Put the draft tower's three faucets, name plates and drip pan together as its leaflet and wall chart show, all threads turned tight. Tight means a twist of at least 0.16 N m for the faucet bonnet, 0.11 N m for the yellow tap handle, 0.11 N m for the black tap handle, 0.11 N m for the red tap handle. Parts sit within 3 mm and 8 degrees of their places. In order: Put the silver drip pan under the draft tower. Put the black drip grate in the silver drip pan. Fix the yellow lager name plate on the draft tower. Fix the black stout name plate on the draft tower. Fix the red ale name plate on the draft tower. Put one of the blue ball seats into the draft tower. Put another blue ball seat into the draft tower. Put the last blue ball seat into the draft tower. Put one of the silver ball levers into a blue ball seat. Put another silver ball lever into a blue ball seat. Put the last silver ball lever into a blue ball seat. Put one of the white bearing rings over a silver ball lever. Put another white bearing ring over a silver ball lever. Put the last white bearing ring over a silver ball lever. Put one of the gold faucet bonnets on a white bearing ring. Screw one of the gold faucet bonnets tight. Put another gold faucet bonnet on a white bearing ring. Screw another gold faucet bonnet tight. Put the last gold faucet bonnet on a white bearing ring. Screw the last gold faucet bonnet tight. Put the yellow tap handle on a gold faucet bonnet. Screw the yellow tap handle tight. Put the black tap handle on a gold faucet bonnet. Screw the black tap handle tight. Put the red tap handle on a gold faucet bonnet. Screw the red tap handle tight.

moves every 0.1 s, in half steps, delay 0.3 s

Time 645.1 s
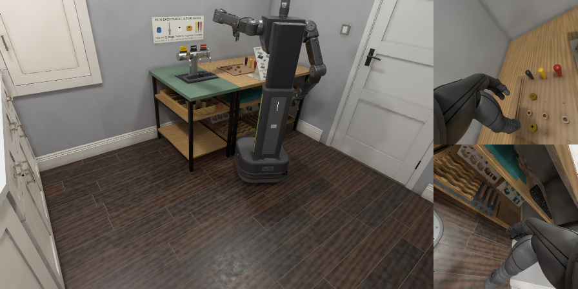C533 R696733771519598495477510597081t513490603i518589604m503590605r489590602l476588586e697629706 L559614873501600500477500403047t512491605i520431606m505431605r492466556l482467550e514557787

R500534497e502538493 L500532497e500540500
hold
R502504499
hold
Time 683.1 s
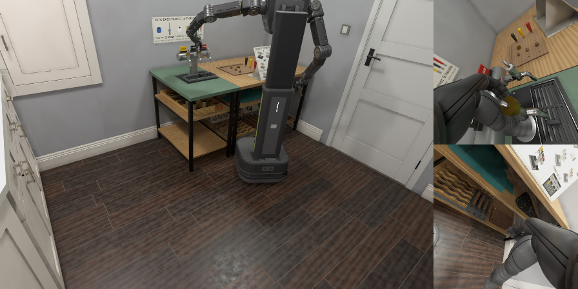C533 R696699772519598495477510597081t513490603i518589604m503590605r490590602l476588586e697596706 L473631818500600500452500412038t514486605i520435605m505436606r492464547l482465543e497550749

L502498499498450501500l500501503
L500498497498412501500r500500502
L500496497501406502500l500500501
L503494498503420500500r500500502l501500501
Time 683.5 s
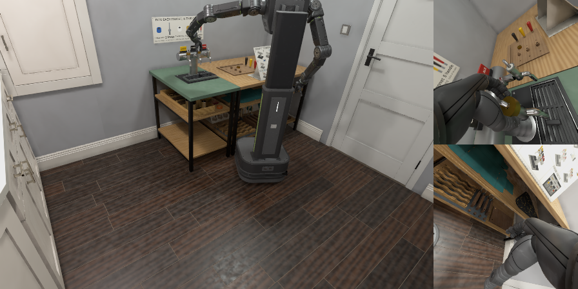C533 R696699772519598495477510597081t513490603i518589604m503590605r489590602l476588586e697596706 L473632818500600499459499409039t513487605i520435605m505435606r492466552l482467547e497549747

L504496499503438500500r500500503l501500502
L506498501502444499500r500500502
L504498502502446499500
L504496502500442500500l500500501
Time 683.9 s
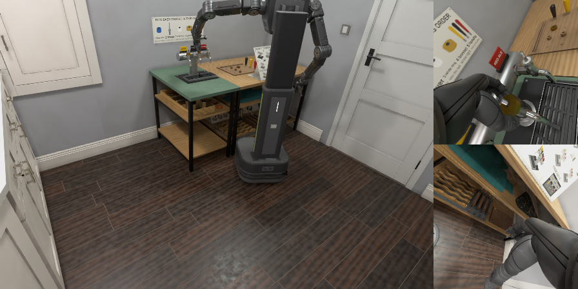C533 R696699771519598495477510597081t513490603i518589604m503590605r489590602l476588586e697596706 L473631818500600498504498400039t513486605i520435605m505435606r492466554l482467548e495544741

L504496502501436502500
L501496502502430503500
L500496503502426503500m500501500
L498496504502410503500
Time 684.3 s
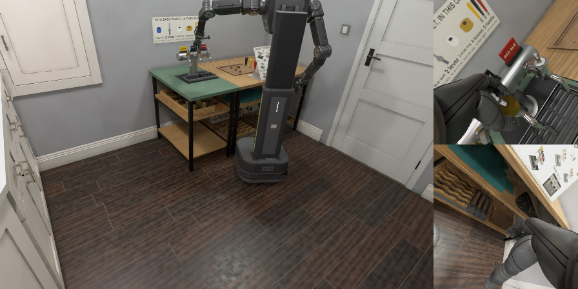C533 R696699772519598495477510597081t513490603i518589604m503590605r489590602l476588586e697596706 L474632818501600498535498406039t513486605i520435605m505435606r492466555l482467550e495542740

L500496503501388502500e506514544
L500496500500368503500
L501496502500364503500
L504498499498396504500
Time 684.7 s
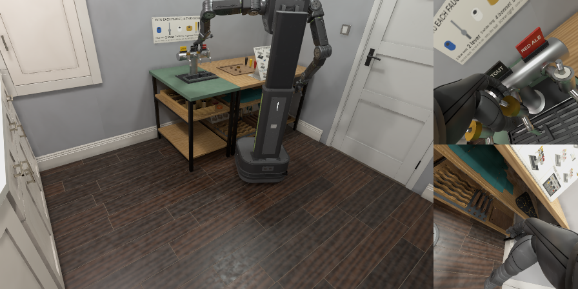C533 R696699771519598495477510597081t513490603i518589604m503590605r489590602l476588586e697596706 L473632818501600499574498432039t513486605i520435605m505436606r492466555l482467550e495543741

L504498499497440502500
hold
L503498498500492500500
L502498496500498500500
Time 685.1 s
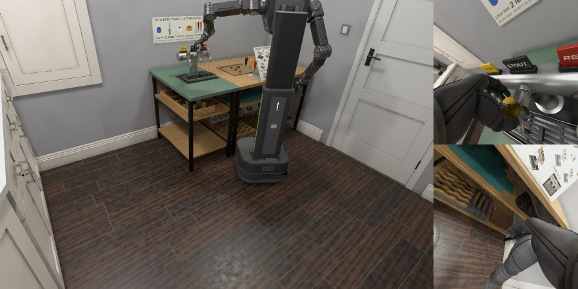C533 R696699772519598494477510597081t513490603i518589604m503590605r489590602l476588586e697596706 L473631819500600500600500498038t513486605i520435605m505436606r492466555l482467550e498547753

hold
hold
Lt500498500i499502500m500502500
Lt500495500i499506500m500506500
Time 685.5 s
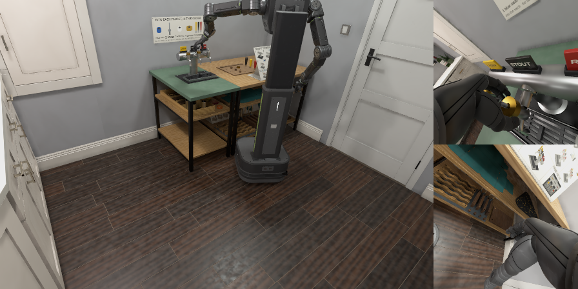C533 R696699772519598495477510597081t513490603i518589604m503590605r489590602l476588586e697596706 L473631818500600500600500501038t513486605i520435605m505436606r492466555l482467550e498548754

Lt500495500
Lt500500499i500506500m500506500
Lt500497499i500502499m500502499
Lt501486497i500506498m500507497r500500499l500500499
L504498499t502475494i499510497m500510496r500500497l500500498
Lt502472492i499512497m499512495l501500498
Li498512497l501500498
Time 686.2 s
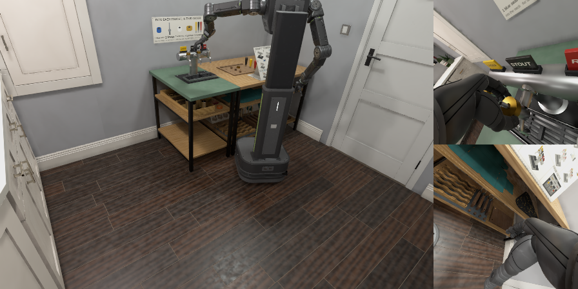C533 R696699772519598495477510597081t513490603i518589604m503590605r489590602l476588586e697596706 L473631818500600499600500501032t513485604i520440605m505441606r492466555l482467550e498548754

Li498513497m500513495r500500498l501500498
L502498499500502500500r500500498l500500498
L502498499500538500500r500500498l500500498
L502498499500582500500
L502498499502620499500r500500498l500500498
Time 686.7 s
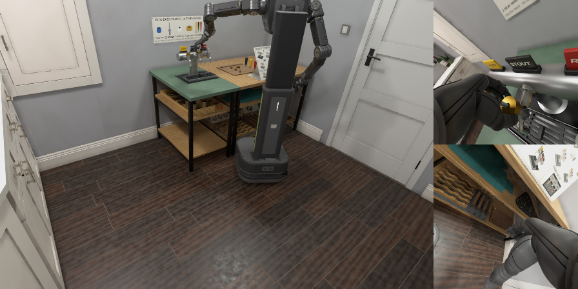C533 R696699772519598495477510597081t513490603i518589604m503590605r489590602l476588586e697596706 L473631818500600499600500501029t513482604i520441605m505441605r492467552l483467547e498548754

L502498499502634499500
L503498498502624499500
L503498498503602500500r499499499l500499499
L503498498503584500500
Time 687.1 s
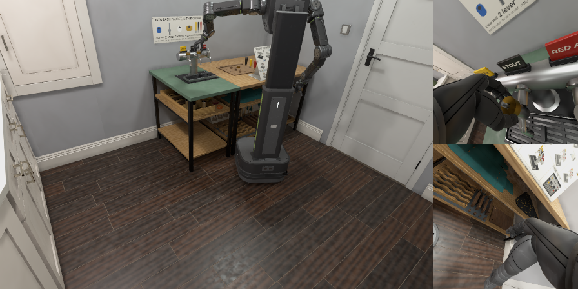C533 R696699771519598495477510597081t513490603i518589604m503590605r489590602l476588586e697596706 L473631818501600499590499456029t513482604i520441605m505441605r492467549l482467545e496544745

L503498498502574499500
L503498498502568499500
L503498498503560500500i498514496r500499499l500499499
L502498499501556502500
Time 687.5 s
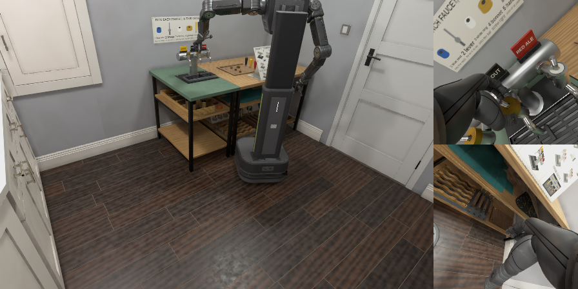C533 R696699772519598495477510597081t513490603i518589604m503590605r489590602l476588586e697596706 L473632818501600499554499416029t513482604i520441605m505441605r492466548l482466544e495542740

L502498499501552502500
L502498499502554499500
L502498499502566499500
L502498499502594499500
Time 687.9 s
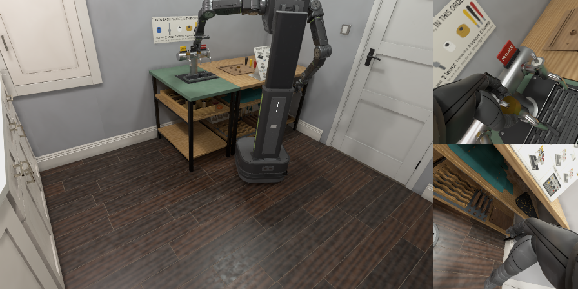C533 R696699772519598495477510597081t513490603i518589604m503590605r489590602l476588586e697596706 L473632818500600499516499401029t513482604i520440605m505440605r492465547l482465543e495542741

L504496499503600498500
L504496499503572498500
hold
hold
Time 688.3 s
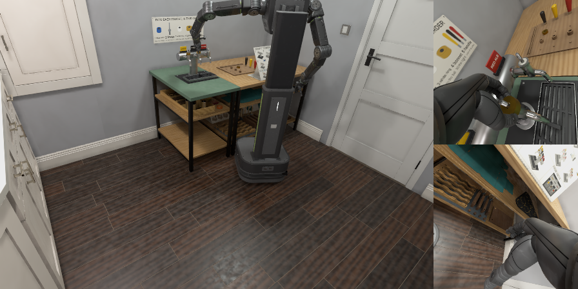C533 R696699772519598495477510597081t513490603i518589604m503590605r489590602l476588586e697596706 L473632818500600498482498402029t513482604i520440605m505440605r492465547l482465543e496545744

hold
hold
Lt501479494i499512497m499511496r500499500
Lt500492498i500504499m500504499
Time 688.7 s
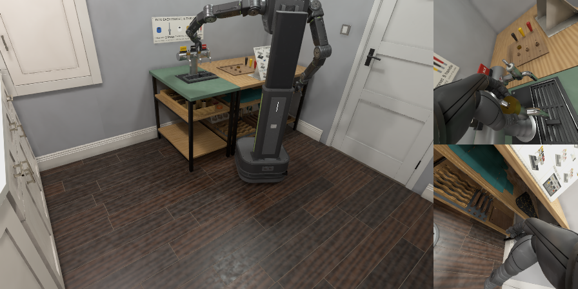C533 R696699772519598495477510597081t513490603i518589604m503590605r489590602l476588586e697596706 L473631819501600499452500412029t513482604i520440605m505441605r492465547l482465543e497550749

Lt500501500i500499500m500499500r500501500
Lt500501500r500501500
Lt500501500i499498500m500498500
Lt500501500i500498500m500498500
Lt501503500i500496500m500496500
Li500498500m500497500
L502498499500496500500t500502500m500499500r500500502l500500501
L502500499500460500500r500499504l500501504
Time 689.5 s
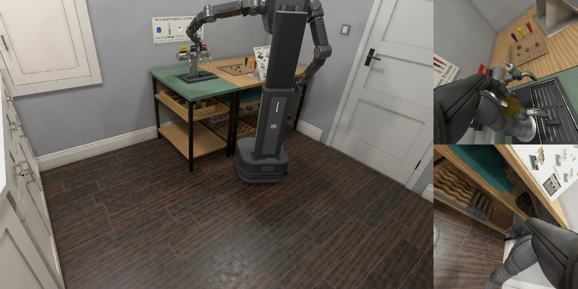C533 R696699772519598495477510597081t513490603i518589604m503590605r489590602l476588586e697596706 L473631818501600499452500412034t513485604i520438605m505438605r492465547l482465543e497550749

L500500497498416501500t499500500r500501504
L502498496500404503500t499499500r500501502l501502503
L503494498501416502500r500500502l501501503
L504494499503434500500r500500502
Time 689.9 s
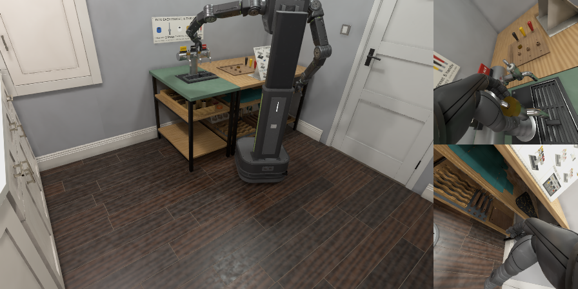C533 R696699772519598495477510597081t513490603i518589604m503590605r489590602l476588586e697596706 L473631819501600499457499410039t513487604i520436605m505435605r492465549l482466544e497549748

L504496502503442500500
L504498502503446500500r500500502l500500501
L504498502503442500500l500500501
L503498500500436500500r500500502l500500501
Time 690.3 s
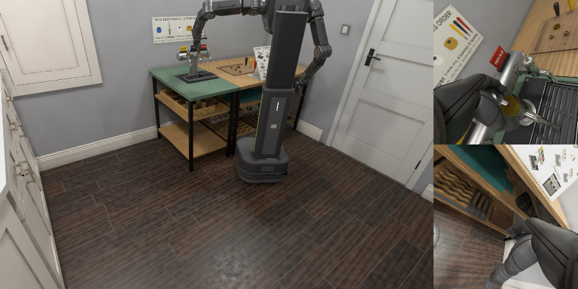C533 R696699771519598495477510597081t513490603i518589604m503590605r489590602l476588586e697596706 L473631818500600498507498400038t512486604i520435605m505436605r492466553l482467548e495543741

L501496502501430502500
L500494503502428503500
L500496503502412503500
L498496501501390502500
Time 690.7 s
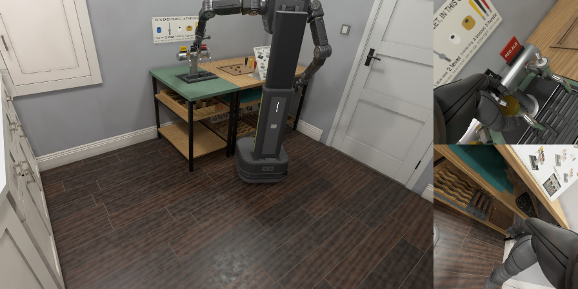C533 R696699772519598495477510597081t513490603i518589604m503590605r489590602l476588586e697596706 L474632818501600498539498408038t512486604i520436605m505436605r492466555l482467550e495542740

L500498500501370502500e511526560
L503498500500362503500
L504498499498390504500
L504498499497436502500
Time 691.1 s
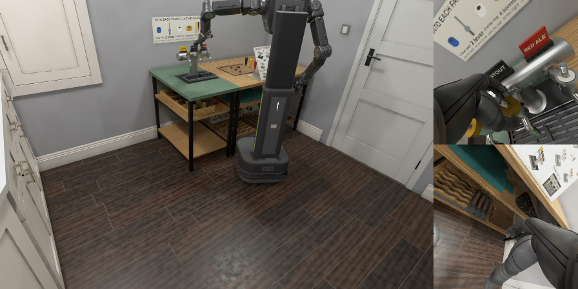C533 R696699771519598495477510597081t513490603i518589604m503590605r489590602l476588586e697596706 L473631818501600499578499438038t512486604i520436605m505436605r492466556l482467550e495544742

hold
hold
L502496496500498500500
hold
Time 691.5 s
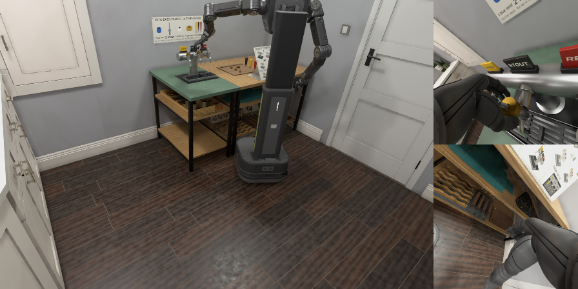C533 R696699772519598494477510597081t513490603i518589604m503590605r490590602l476588586e697596706 L473631819500600500600500498038t512486604i520436605m505436605r492466556l482467550e498548753

hold
Lt500496500i500504500m500504500
Lt500495500i500505500m500505500
Lt500495500i500505500m500505500
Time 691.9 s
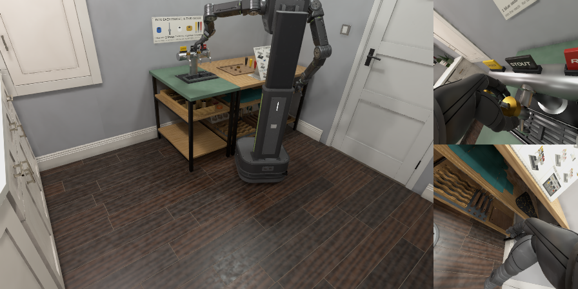C533 R696699772519598495477510597081t513490603i518589604m503590605r489590602l476588586e697596706 L473631818500600500600500501038t512486604i520436605m505436605r492466556l482467550e498548753

Lt500501500i500505500m500505500
Lt501494499i500503499m500503499
Lt501483496i499508498m500507497r500500498l500500498
Lt502473492i499511497m500511495
Lt503472492i499512497m500511496r500500497l501500498
Lt503473491i498513496m500512495l501499498
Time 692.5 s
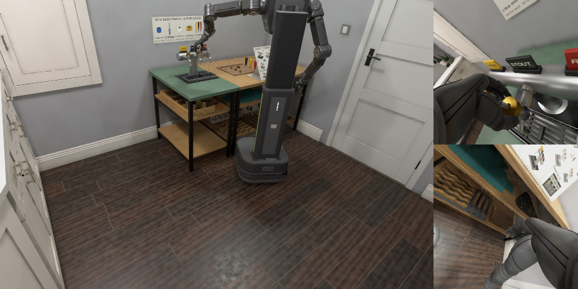C533 R696699772519598495477510597081t513490603i518589604m503590605r489590602l476588586e697596706 L473631818501600500600499501030t513483604i520441605m505441605r492466555l482467549e498548753

Lr500500498
L502498499500514500500i498514496r500500498l500500498
L502498499500554500500r500500498l500500498
L503498500500598500500
L503498500502628499500t502473491i498513497m499512496r500500498l500500498
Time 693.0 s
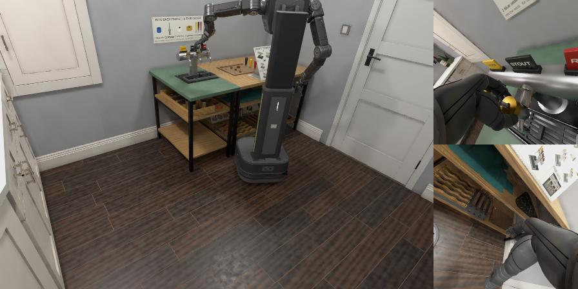C533 R696699772519598495477510597081t513490603i518589604m503590605r489590602l476588586e697596706 L473631818501600500600499501028t513482604i520441605m505441605r492466552l483466547e498548753

L502498499502632499500
L503498498503616500500
L503498498503594500500r500499498l500499499
L503500498502580499500
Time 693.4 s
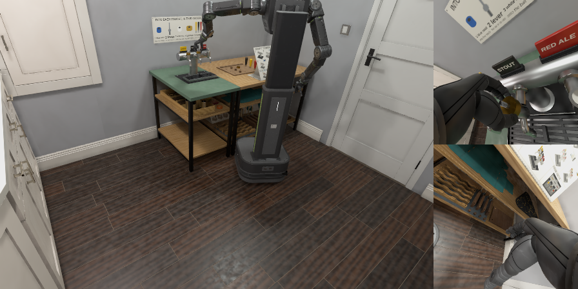C533 R696699771519598495477510597081t513490603i518589604m503590605r489590602l476588586e697596706 L473631818501600499586499449028t513482604i520441605m505441605r492466550l482467544e496545746

L503498498502572499500
L502498499502566499500
L502498499501558502500t501475492i499515496m501513495r499499499l500499500
L502498499501554502500
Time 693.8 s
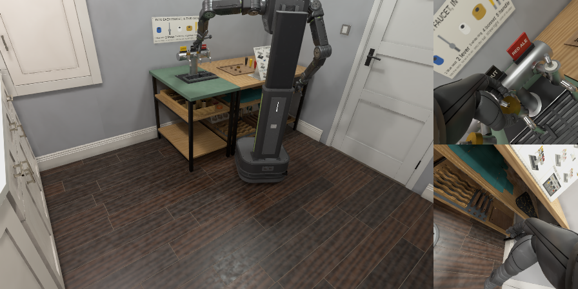C533 R696699772519598495477510597081t513490603i518589604m503590605r489590602l476588586e697596706 L473632818501600499546498411028t513481604i520440605m504441605r492465548l482466543e495542740

L502498499501554502500
L503498500502558499500
L502498499502580499500
L504498499502604499500
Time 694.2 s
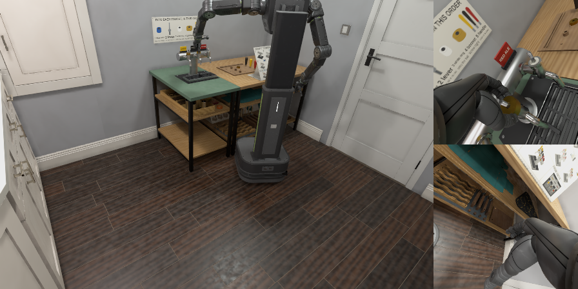C533 R696699772519598495477510597081t513490603i518589604m503590605r489590602l476588586e697596706 L473631818500600499513499401028t513481604i521440606m505440605r491464547l482465543e495542740

L504498499503588498500
L503498498503554498500
L503498498
hold
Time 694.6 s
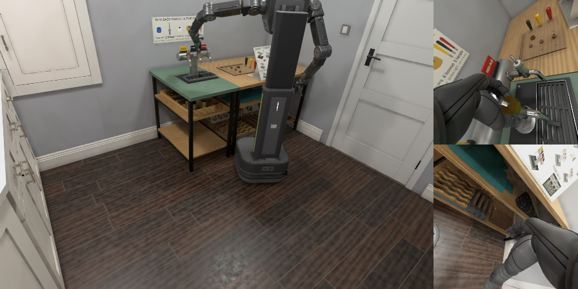C533 R696699772519598495477510597081t513490603i518589604m503590605r489590602l476588586e697596706 L473631818500600499460499408028t512481604i521440605m506441605r491464547l482465543e497549747

hold
Lt503474492
Lt502485497i498508498m500508498
Lt500499500i500501500m500501500
